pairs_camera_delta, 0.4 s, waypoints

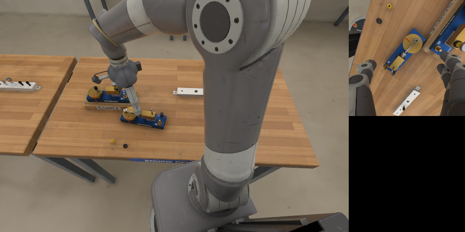R -175 -80 700, 1 55 84, -42 -76 50, 141, tips 0 -82 179, 30 82 180, 0 82 180, -30 118 163. Base. Camera 720, 0 -53 -85

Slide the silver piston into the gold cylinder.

position x=+13 y=+9 z=+17 rotation rx=+0.6 ry=-20.0 rz=-29.9 grip=+11 thumb thumb_x=+0 thumb_y=-6 thumb_z=-3 index index_x=+0 index_y=+5 index_z=-2 middle middle_x=+0 middle_y=+5 middle_z=-2 ring ring_x=+0 ring_y=+7 ring_z=-6
